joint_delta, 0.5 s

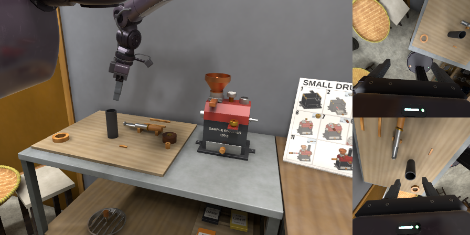R joints 99 29 -113 83 -59 18 47, 551 -96 189, 0 26 -97, -98 -17 -4, 58. L joints 138 40 -130 110 -73 31 152, 462 212 352, 0 0 -100, 0 -100 0, 110. Torso joints 836. Base. Camera -313 -365 439, 93 5 -36, 6 -100 2

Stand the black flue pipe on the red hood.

R427473517441546511520500 L500500500501500500500500 B500500500
